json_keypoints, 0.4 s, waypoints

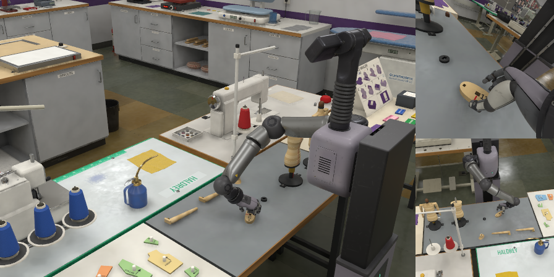R 342 52 793, 21 -37 -91, -87 -49 0, 31, tips 13 9 105, 13 70 106, 5 37 62, -8 34 55. Base. Camera -482 1240 1795, 60 -68 -43, -75 -66 0
{"arm": {"points": [317.6, 95.9, 902.0, 364.8, 64.5, 793.2, 319.9, 39.2, 793.2], "thumb": [12.8, 9.1, 104.6], "index": [13.0, 69.7, 105.6], "middle": [5.3, 36.8, 61.6], "ring": [-8.5, 34.1, 54.9]}, "base": [0.0, 0.0, 0.000]}

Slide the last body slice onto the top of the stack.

{"arm": {"points": [317.3, 95.4, 882.1, 361.7, 62.3, 773.3, 322.6, 40.2, 773.3], "thumb": [12.7, 14.2, 104.7], "index": [12.8, 63.5, 105.7], "middle": [5.3, 37.1, 61.9], "ring": [-8.5, 34.1, 55.4]}, "base": [0.6, 0.6, 0.001]}
